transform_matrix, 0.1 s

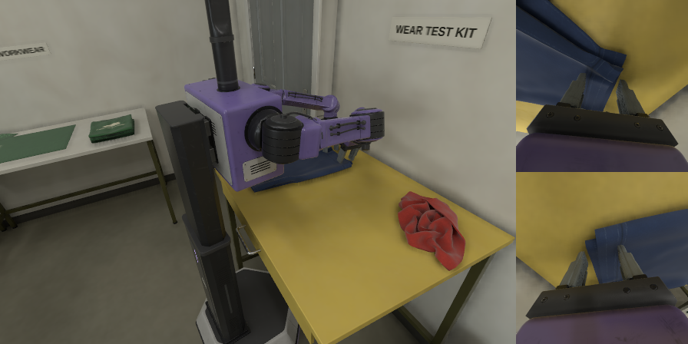R 583 10 872, -6 24 -97, -99 10 8, 56. L 596 122 872, -11 -23 -97, 99 -11 -9, 56. Base. Camera -258 -740 1502, 39 75 -53, 86 -50 -8
right matrix: -0.120 -0.991 -0.057 0.583 -0.965 0.103 0.242 0.010 -0.234 0.084 -0.969 0.872; gripper: 0.056
left matrix: 0.081 0.990 -0.112 0.596 0.966 -0.106 -0.235 0.122 -0.244 -0.089 -0.966 0.872; gripper: 0.056
base: 0.000 0.000 0.000

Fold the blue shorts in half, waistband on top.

right matrix: -0.120 -0.991 -0.057 0.582 -0.965 0.103 0.242 0.010 -0.234 0.084 -0.969 0.867
left matrix: 0.081 0.990 -0.112 0.595 0.966 -0.106 -0.235 0.121 -0.244 -0.089 -0.966 0.870
